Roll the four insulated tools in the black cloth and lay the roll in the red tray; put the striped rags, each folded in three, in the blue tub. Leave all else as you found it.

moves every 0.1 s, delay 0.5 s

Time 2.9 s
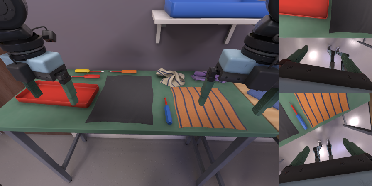C540 R551552307500600501597501474110e608509256 L440557318501600500596499473110e378491274 E515540

hold
B501501501
B504505503
B507511507
B511517510
B515522513
B518526515
B520530518
B521533520
B523535521
B524536522
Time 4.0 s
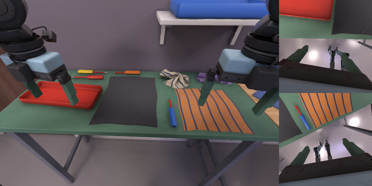C540 R550552307499600501597501474110e608509256 L440557318501600500596499473110e377491274 E515540

B525537522
B524537522
B523535521
B522533520
B521531519
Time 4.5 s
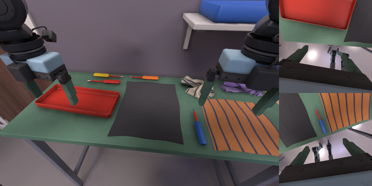C540 R551552307500600501597501474110e608509256 L440557318501600500596499473110e378491274 E515540

B519527517
B515523514
B512518511
B509513508
B505508505
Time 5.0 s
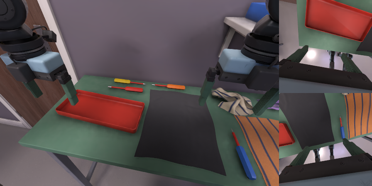C540 R551552307500600501597501474110e608509256 L440557318501600500596499473110e378491274 E515540

hold
hold
hold
hold
hold
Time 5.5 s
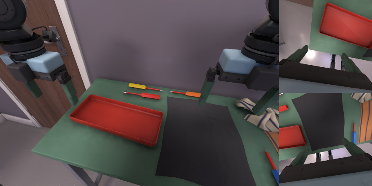C540 R551552307500600501597500474110e608509256 L440557318501600500596499473110e378491274 E515540

hold
hold
hold
E488509
E463528
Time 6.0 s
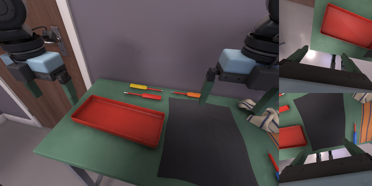C540 R551552307500600501597501474110e608509256 L440557318501600500596499473110e377491274 E515540

E435548
E421559
E429553
E454534
hold
hold
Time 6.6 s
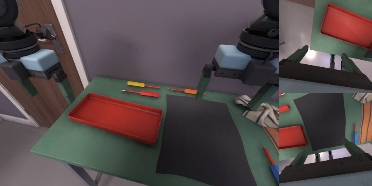C542 R547551310500600501598501478110e607508262 L436556316501600500598499478110e376490269 E512542

hold
hold
hold
hold
R506502498500500500496
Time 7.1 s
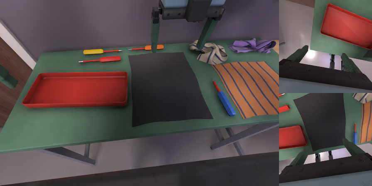C556 R521548325499600501599501510110e593505299 L413553297501600500600499510110e371487233 E494556

R513505495500500500487
R522510491
R529513488500500500490
R534514486
R535515486499500500491
R535515486e533511480
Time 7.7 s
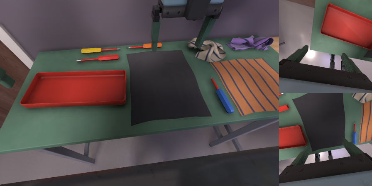C556 R522548325499600501599501511099e593505299 L413553296501600500599499510110e371487232 E493556

R535515486500500499490e532511478
R535514486e531514477
R535515485499500500490e529514475
R535515486
R534516486500500500492
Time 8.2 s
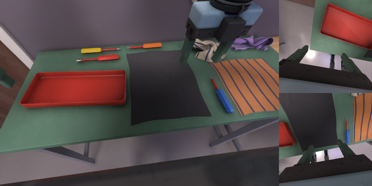C556 R538556318499600500599501511078e609511293 L413553296501600500599499510110e371487232 E493556

R532520486
R529524487499500499494
R522529489
R515531492500500500500
R510525494
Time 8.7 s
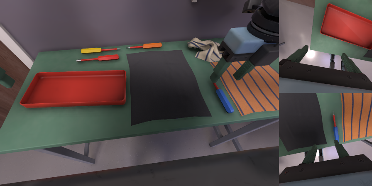C556 R557564310499600500599501511051e625519279 L413553296501600500599499510110e371487232 E493556

R506517496
R502509498
hold
R500500500
hold
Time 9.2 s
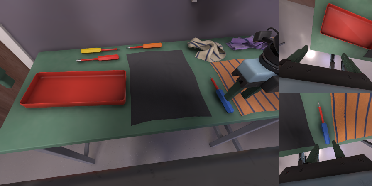C556 R570578304500600500599500511044e636528266 L413553296501600500599499510110e371487232 E493556

hold
R500502500
R500506500
R500511500
R501515500
R501516500
R500516500
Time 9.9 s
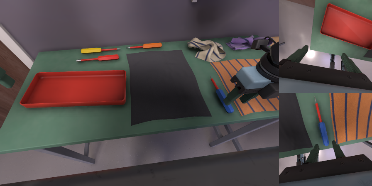C556 R571582304500600500599500511044e637530263 L413553296501600500599499510110e371487232 E493556

R500512500
R500508500e500499501
R500504500e501497501
hold
hold
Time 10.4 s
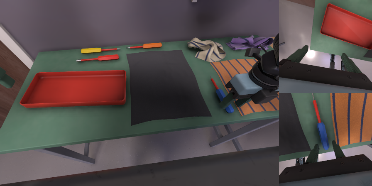C556 R571588304500600500599500511044e637532263 L413553296501600500599499510110e371487232 E493556

R500500500500500500460
R500500500500500500460
R500500500500500500460
R500500500500500500470
hold
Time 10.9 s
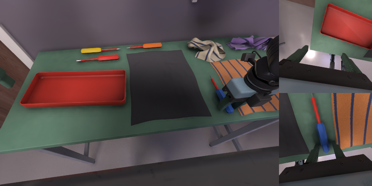C556 R571592304500600500599500511044e637532264 L413553296501600500599499510110e371487232 E493556

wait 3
R500493500500501500500
R499485500500503500500
R496476501500507500500
R492472502500510500500
R485477505500513500500
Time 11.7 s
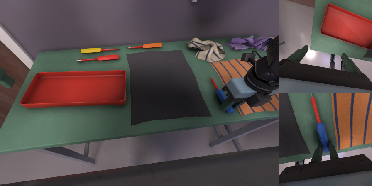C556 R571592304500600500599500511022e637532264 L413553296501600500599499510110e371487232 E493556

R479488507500515499500
R475496508500516499500
R473499507500517500500e482488525
R474500507500517501500e483490522
R474500508500516500500
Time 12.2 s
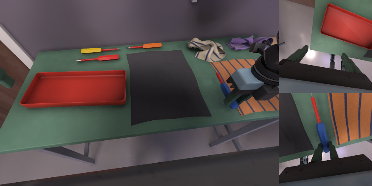C556 R569582304500600500600500501022e636530265 L413553296501600500599499510110e371487232 E493556

R473500508500516500500
R473500508501516500500
R473500508501516500500
R473500508500516500500
R473500508500516500500
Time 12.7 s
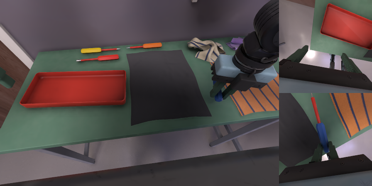C556 R556579308500600500596500471022e627524278 L413553296501600500599499510110e371487232 E493556

R473501508501516500500e476492517
R474501508501516501500
R474500508500516501500
R473500508500516500500
R473500508500516500500
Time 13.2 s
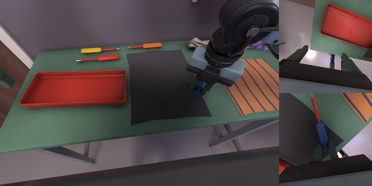C556 R541579312501600500583499444022e615522291 L413553296501600500599499510110e371486232 E493556

R473500508501516500500
R474500507501516500500
R474500507500516500500e474493509
R473500508500516500500e474493508
R473500508501516500500
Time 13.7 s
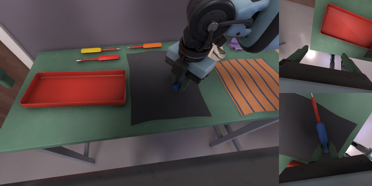C556 R527579317500600500562500422022e602519300 L413553296501600500599499510110e371487232 E493556

R473502508501516500500
R475507508500515500500
R478512507500513500500
R487515504501508500500
R496515501
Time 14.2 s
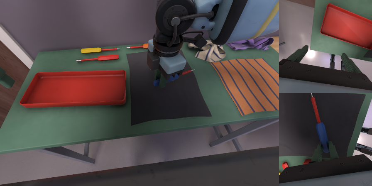C556 R512579321500600500536500407022e587516305 L413552296501600500599499510110e371486232 E493556

R500511500500501501500
R501507500
R500507500
R500509500
R500508500
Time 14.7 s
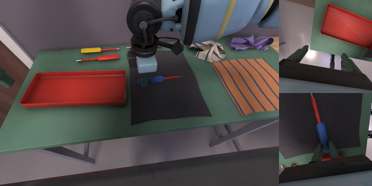C556 R501584325501600500512500401022e575518309 L413552296501600500599499510110e371486232 E493556

R500506500
hold
hold
hold
R500500500500500500516
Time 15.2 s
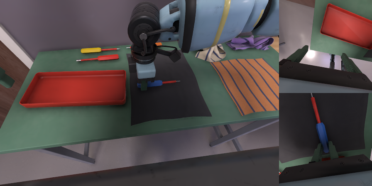C556 R500589325500600500511500401022e575521310 L413552296501600500599499510110e371486232 E493556

hold
hold
hold
hold
hold
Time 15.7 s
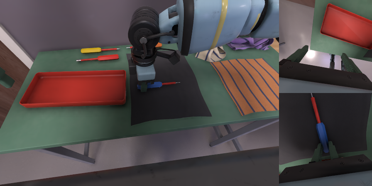C556 R500591325500600500511500401022e575522310 L413552296501600500599499510110e371486232 E493556

R500493500500500501500
R500484500500500503503
R497474503499500506500
R493469509499500508500
R485475519499500509500e499494499
R478485528499499510500
R473493533499500510500
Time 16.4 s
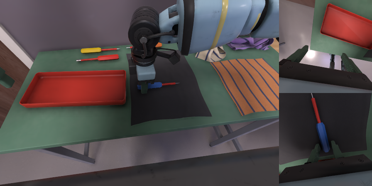C556 R500590325499600500511500401038e575522310 L413552296501600500599499510110e371487232 E493556

R473497534499500509503
R473498534499500509500
R472498534499500509504
R472499534499500509500
R474501534500500509500
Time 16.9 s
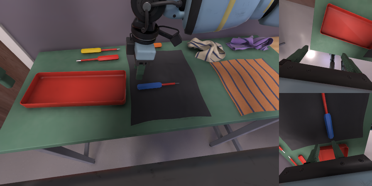C556 R495577333485599498512500401041e576520309 L413553296501600500599499510110e371487232 E493556

R478507533500500507500
R483515531500500505500
R489516523
R495514514
R498508506
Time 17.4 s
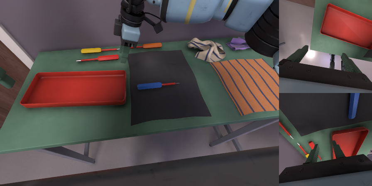C556 R480576351469595496512499401045e562527312 L413553296501600500599499510110e371487232 E493556

hold
R500500501
hold
hold
R499502500
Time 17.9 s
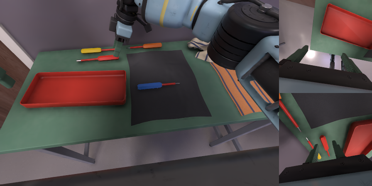C556 R473582365461592495512499401045e547534311 L413553296501600500599499510110e371487232 E493556

R498505500
R496509500
R495512500
R495514499
R495513499
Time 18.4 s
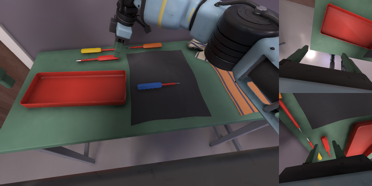C556 R472583365461592495512500401045e546534311 L413553296501600500599499510110e371487232 E493556

R496510500
R497507500
hold
R499501500
R500500500500500500460
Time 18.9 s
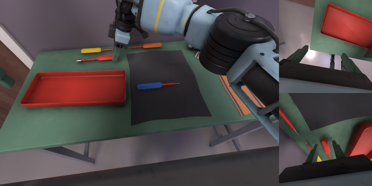C556 R470589365462592495512500401045e544537311 L413553296501600500599499510110e371487232 E493556

R500500500500500500460
R500500500500500500462
hold
hold
hold
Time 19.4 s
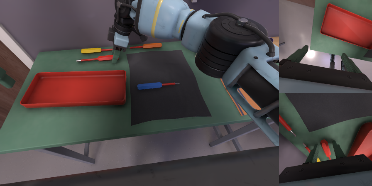C556 R469591365462592495512500401044e542538310 L413553296501600500599499510110e371487232 E493556

R501493499501500500500
R503486498502501501500
R509477495504501501500
R514474489505501500500
R519479481506501500500e546478503
R522489473505501500500e548484501
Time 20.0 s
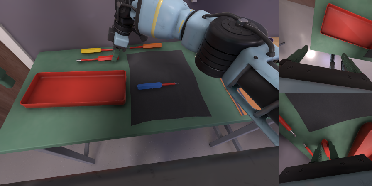C556 R469591365462592495512500401022e542538310 L413553296501600500599499510110e371487232 E493556

R525496469505501500500e548489498
R525499468505501500500e545490495
R525500467506501500500
R526501467505501499500
R529500471504501499500
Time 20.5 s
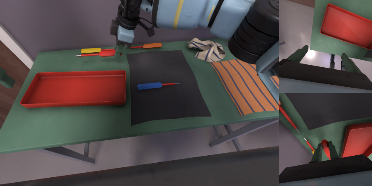C556 R476580359461592505510510401022e558530312 L413553296501600500599499510110e371487232 E493556

R533501476503501500500
R537502484502500500500
R540502491e537500484
R541503495499500500500e537502482
R541503497e537504480
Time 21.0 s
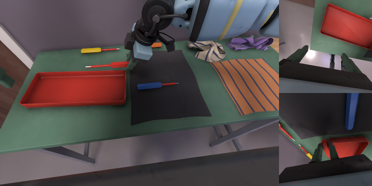C556 R489579341462591516507520402022e582524309 L413553296501600500599499510110e371487232 E493556

R541503498498500500500e535506479
R541503498498499500500e532507478
R541504498497499500500e530507477
R540505498496499500500e527507477
R535507500492499500500e517507485
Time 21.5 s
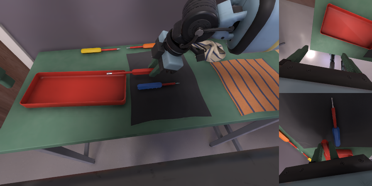C556 R510580335462590518506523403022e602524301 L413553296501600500599499510110e371487232 E493556

R528509502489498500500e509506492
R518508501489498500500
R509505501492498500500
R504503501
R501503500
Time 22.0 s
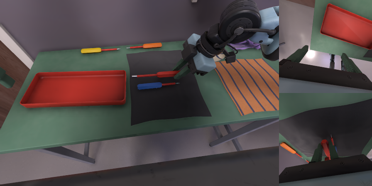C556 R532583334461591513508517402022e619528288 L413553296501600500599499510110e371487232 E493556

R500505500499500500500
R500507500498500500500
R500508500
R500507500499500500500
R500506500499500500500
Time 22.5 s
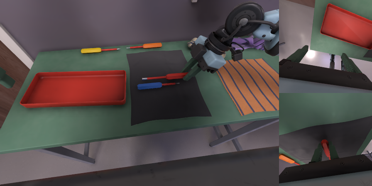C556 R539586334461592499511503401022e621530287 L413553296501600500599499510110e371487232 E493556

R500504500499500500500
R500502500
hold
hold
R500500500500500500510
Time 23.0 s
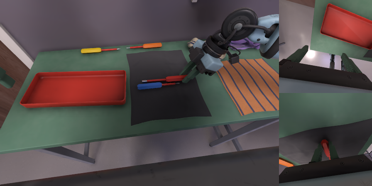C556 R539590334461592497511501401022e620532287 L413553296501600500599499510110e371487232 E493556

hold
hold
hold
hold
hold
R501495500502500498500
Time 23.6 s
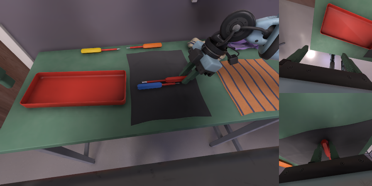C556 R539591334461592496511500401031e620532288 L413553296501600500599499510110e371487232 E493556

R503490501504500496504
R502485501507500493500
R500483501509501490500
R494486502509502488500
R487491503509502488504
R482495504509503487500e475482518
R480497504509503487500e469482520
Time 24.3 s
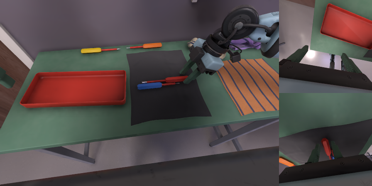C556 R540588334465594500511504401036e620531287 L413553296501600500599499510110e371487232 E493556

R479498504508503487500e465482520
R478499504508503487504e462486520
R478498506508503487500e458487519
R478499509508503487500
R479499515509503487500
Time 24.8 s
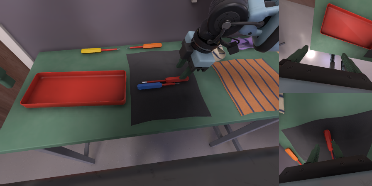C556 R534582336487598517509518402040e613523293 L413553296501600500599499510110e371487232 E493556

R480499522509503488500
R484500531507503490500
R490500537505503493500
R494500541504502495500
R496501542503501496500
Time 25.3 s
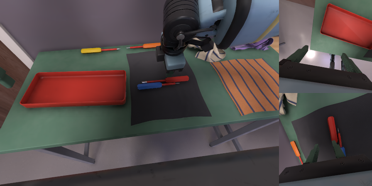C556 R522581339512594531510530405044e592515303 L413553296501600500599499510110e371486232 E493556

R498502542
R501502541499500499500
R503503540497500500500
R503504537496499500500
R503503529496499500500
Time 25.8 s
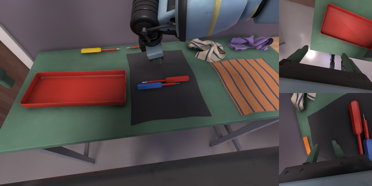C556 R516581358528588539510538408044e572515309 L413553296501600500599499510110e371487232 E493556

R503502519
R502501510
hold
R500500500500500501500
hold
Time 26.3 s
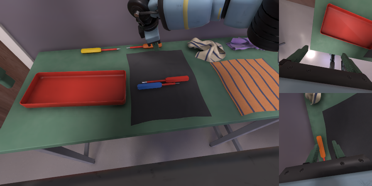C556 R517583379530589535510534406044e561522311 L413553296501600500599499510110e371487232 E493556

hold
R500502501499500500500
R501504503498500500497
R502508504497499500500
R503510506496499500500
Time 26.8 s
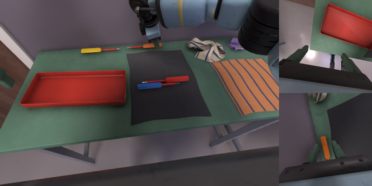C556 R518583382529589534510533406044e558524311 L413553296501600500599499510110e371487232 E493556

R503511506495500500500
R503511505495500500497
R502508504496500500500
R501505503498500500490
R501504502
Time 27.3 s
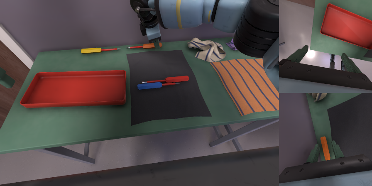C556 R518586384529591531511529405041e556526312 L413553296501600500599499510110e371487232 E493556

R501503502500500500496
hold
R500501500
hold
R500500500500500500477
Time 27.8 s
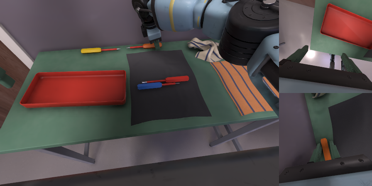C556 R519590386529593525511522403028e551531311 L413553296501600500599499510110e371487232 E493556

hold
hold
hold
hold
hold
R498494498502500500500
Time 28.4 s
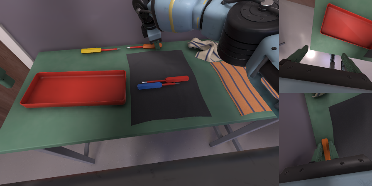C556 R520591386529593525511523403022e550531312 L413553296501600500599499510110e371487232 E493556

R496487494503500500500
R495480486505500500500
R495477477506500500500e524473498 Le500500500
R499482468
R502491460501501500500
R504497457
R505499457
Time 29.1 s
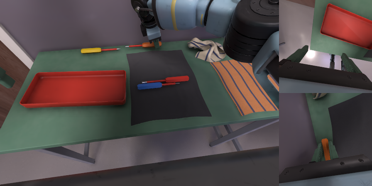C556 R518587384529592528511526404021e552529311 L413553296501600500599499510110e371487232 E493556

R505499457
R504499456
R505499457
R509499458e517490494
R515499461498500500500
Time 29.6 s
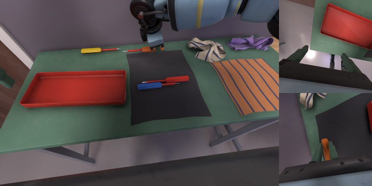C556 R518580365529590533511532406021e567517310 L413553296501600500599499510110e371487232 E493556

R522500463496500499500
R528501468495500500500
R532503472495500500500
R533505475495501500500
R530508478496500500500
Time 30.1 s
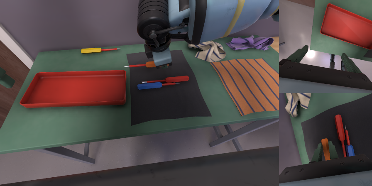C556 R521580342528590533511531406021e578512307 L413553296501600500599499510110e371487232 E493556

R519511487497500500500
R509514495e506503498
R502511499e499502501
R500506500
R500504500
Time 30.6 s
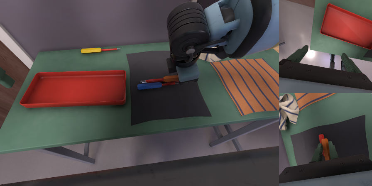C556 R537581326528592526511524404021e594512302 L413553296501600500599499510110e371487232 E493556

R500506500
R499507500
R499507500
R500505500
R501504500
